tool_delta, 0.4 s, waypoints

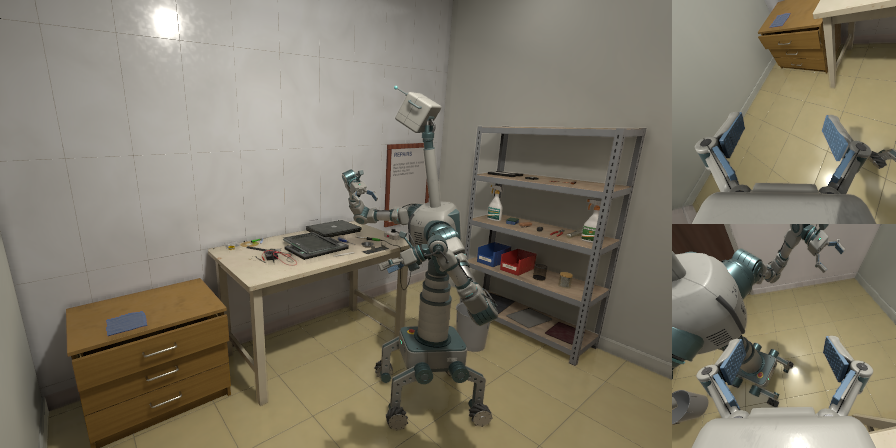R 165 389 1841, 42 45 -79, -89 3 -45, 96. L 183 541 1302, -86 49 16, 40 44 81, 96. Base. Camera 1532, 0 27 96, 100 0 0

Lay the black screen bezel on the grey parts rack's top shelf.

R476505488491502508494 L500500500 B500500500
